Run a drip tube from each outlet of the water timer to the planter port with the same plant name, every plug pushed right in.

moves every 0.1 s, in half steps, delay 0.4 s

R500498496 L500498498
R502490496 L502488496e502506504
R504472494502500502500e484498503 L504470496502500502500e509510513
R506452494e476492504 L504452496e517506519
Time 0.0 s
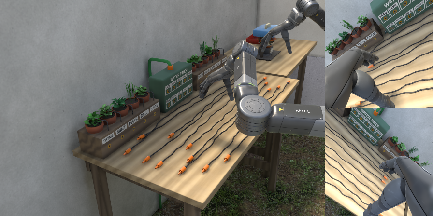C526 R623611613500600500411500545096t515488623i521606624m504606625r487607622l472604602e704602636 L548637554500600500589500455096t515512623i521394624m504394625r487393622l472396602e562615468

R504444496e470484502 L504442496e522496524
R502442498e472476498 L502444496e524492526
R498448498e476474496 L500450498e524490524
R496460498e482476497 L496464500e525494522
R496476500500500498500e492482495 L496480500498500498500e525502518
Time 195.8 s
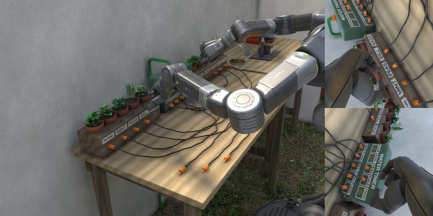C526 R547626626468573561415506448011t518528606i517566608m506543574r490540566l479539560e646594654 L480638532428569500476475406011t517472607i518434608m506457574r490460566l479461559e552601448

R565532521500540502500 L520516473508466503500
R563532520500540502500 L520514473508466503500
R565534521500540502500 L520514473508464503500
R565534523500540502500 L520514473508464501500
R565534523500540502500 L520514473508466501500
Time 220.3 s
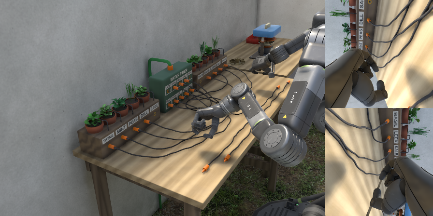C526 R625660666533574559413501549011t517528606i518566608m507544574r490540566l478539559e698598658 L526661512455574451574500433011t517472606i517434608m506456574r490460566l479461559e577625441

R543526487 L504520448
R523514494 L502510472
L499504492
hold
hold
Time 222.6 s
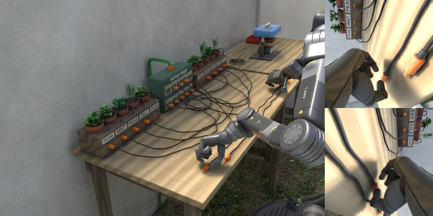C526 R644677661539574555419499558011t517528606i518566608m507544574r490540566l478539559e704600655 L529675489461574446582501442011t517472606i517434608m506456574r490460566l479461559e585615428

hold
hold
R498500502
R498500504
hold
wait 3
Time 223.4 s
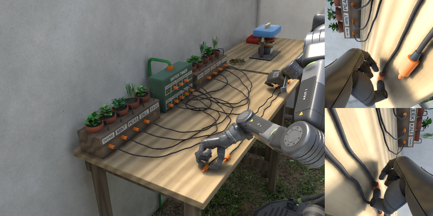C526 R644678662539574555419499558011t517528606i518566608m507544574r490540566l478539559e704601655 L529677489461574445582501443011t517472606i517434608m506456574r490460566l479461559e585616428

R500504500498496500500 L498504502
R502508500498494500500 L498508500
R504510498500492498500 L500510500
R502508498500492500500 L500510500
R502504500500494500500
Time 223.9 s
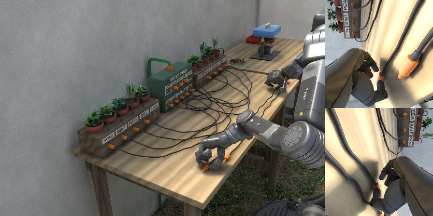C526 R644678662538574555418499558011t517528606i518566608m507544574r490540566l478539559e704601655 L529677489461574445582501443011t517472606i517434608m506456574r490460566l479461559e585616428

hold
L498502502498498498500
Lt500500501
hold
L500502500500500500500i500500501
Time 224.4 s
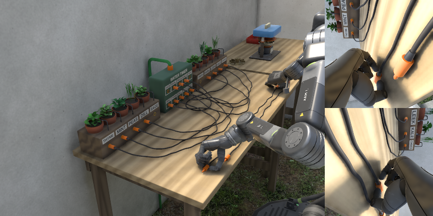C526 R644679662535574557415499553011t517529606i518566608m507544574r490540566l478539559e706600655 L529679489461574445582501443011t517471606i517434607m506456574r490460566l479461559e586617429

Ri500499501 Lt501501501
hold
R500504500t500504500i500495500 Lt501495500i501505500
L498504500
Ri501495500 Li501505500
Rt501503500i501495500 Li500505500
Li500505500
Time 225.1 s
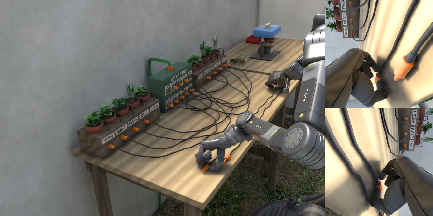C526 R644679662535574557415499553011t517529606i517565608m507544574r490540566l478539559e706600655 L529679489462574445583500444011t517471606i518435608m506456574r490460566l479461559e586618429

Ri500495500 Lt500501500i500502500
Rt500498500i500499500 Lt501499499i501502499m500500499r500500499
Rt501502499i501496499m500500499r500500499l501501499 Lt501496497i501505497m500500497r500500497l500499498
Rt501506497i501493497m500500497r500500497l501501498 Lt501492496i501508496l501500497
Rt501509496i502491496l501500497 Lt501493497m500500497r500500497l501500497
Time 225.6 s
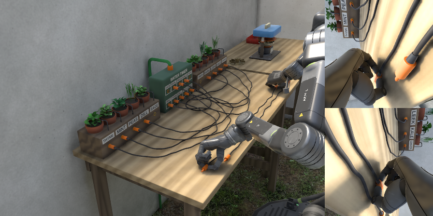C526 R644679662535574557415499553004t517533606i518560608m507544574r490540566l478539559e706600655 L528679489462574445582501443003t517467606i518440608m506456574r490460566l479461559e586618429

Ri502491496m500500497r500500497l501500497 Lt501492497i502509496m500500497r500500497l501500497
Rm500500497r500500497 Lm500500497r500500497
Rt501508496m500500497r500500497l500500498 Lm500500497r500500497l500500498
Rm500500497r500500497l500500498 Lm500500497r500500497l500500498
Rm500500497l500500498
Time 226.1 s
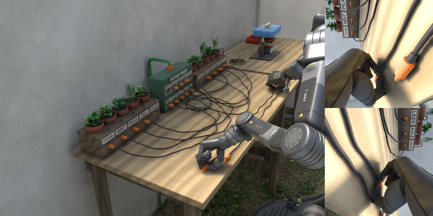C526 R644679662535574557415499553002t518534606i519559607m507544571r490540563l479539556e706600655 L528679489462574445583501443002t518466605i518441607m507456570r491460562l479461556e586618429

Rm500500497r500501497l500501498 Lm500500497r499499498l500499498
hold
Rm500500497l500501498
Rr500501499 Li501510496m500499498r500499499l500499499
hold
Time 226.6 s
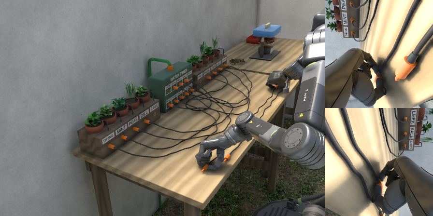C526 R644679662535574557415499553002t518535606i519559608m507544566r490540559l479540553e706600655 L528679489462574445583501444002t518466606i519441607m507456565r490460558l479460553e586618429

hold
R500492498m500501499r499501499l500501500 L500492498r500498499l500499500
R500478498 L500478498e486482493
R496462502500498498500 L496462502500502500500t500493497i501508496
R486454505500494498500t500505498i500493497r500501499 L489456511500506500500t500496498i501505497
R457450511500484498500t500503499i500496498 L468460528498516500500t500497499i501504498
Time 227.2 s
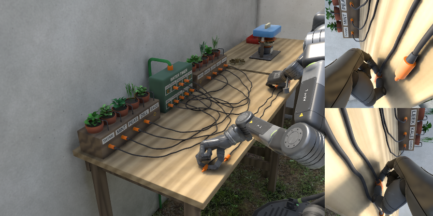C526 R644679662535574557415499553002t518535606i519559608m507544563r490541557l478541551e706600655 L528679489462574445582501443003t518466606i518441608m507455562r490459557l478459551e586618429

R429452515500474498500m500500501r500501500 L448468548498528498500m500500501
R404454521500466498500 L432474561498536498500
R396456523498462498500t500504498i501495497 L429478567498540498500t500496498i501505497
R392458518498460498500t500505498e469490514 L429480569498540498500t500495498
R391458512498458498500t500506497i501494496e463492513 L431482571498542498500t500494497i501506496
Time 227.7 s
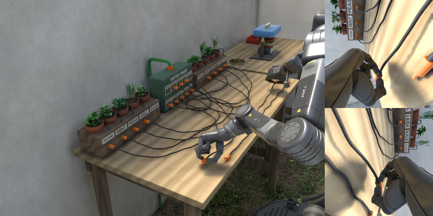C526 R641670662533574558413500549003t518534606i518559608m507545562r490543556l478542551e707595656 L526671491459574447580500440003t518466606i518442608m507455562r490457556l478458551e582613428

R391460504500458498500t500507497i501493496e457496513 L437482572498542498500t500493497i501507496m500500499
R392462496498460498500t501508496i502492495m500500499 L441482570498542498500t501492496i502508495
R391464488498460498500t501509496i502491495 L447484570500540498500t501491496i502509495
R393466480498462498500r500500499 L453486569500540498500
R394466470500462500500i501490495 L459486569500540498500i501510495
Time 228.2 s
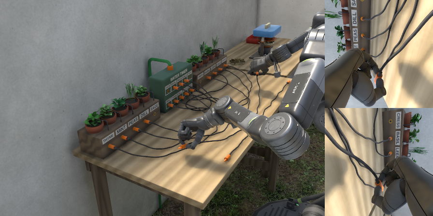C526 R615660667515574566402503518003t518534606i518559608m507545563r490543556l478542551e700594659 L509666508445574461556497417003t518466606i519442608m507455563r490457556l478458551e572612434

R396468463500462500500 L465486568498538498500
R397472455500464498500e421496504 L471486564498536498500
R399476451498466498500e416494500 L478486563500536498500
R402478443498466498500t501508496i502492495e416492496 L482488561500534500500
R408478437498468498500t501509496i502491495 L488490559500532500500
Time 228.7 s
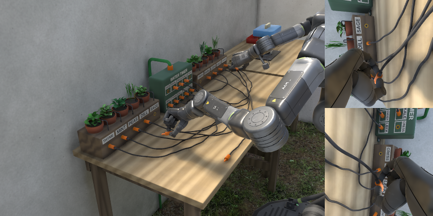C526 R585650662491574566402505481003t518534606i518559608m507545562r490543556l478542551e682595661 L494662528436574482521494402003t518466606i518442608m507455562r490457556l478458551e560611445

R411480430500470498500t501508496i502492495 L496492558498532498500t501492496i502508495
R413484428500472500500t501509496i502491495 L498490552498530498500t501493497
R415484424500472500500t500508496i501492495 L502490552498528500500t500496498i501505497
R417486420498472500500t500505498i500494497 L506492551500528500500
R422488418498474500500t500506497e416486468 L511494549500526498500m500500501
